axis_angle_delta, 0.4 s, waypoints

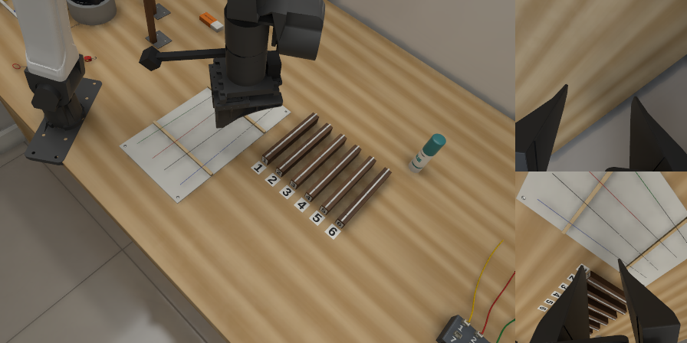R 349 -310 905, 6 5 -100, -32 95 3, 39. L 298 243 928, 2 -1 -100, 5 100 -1, 75. Camera 420 -712 1399, 2 53 -85, 98 15 11

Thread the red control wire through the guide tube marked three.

right position: -3.2 -0.9 -1.5; rotation: 0.05 -0.17 0.98 13.7; gripper: 2.7
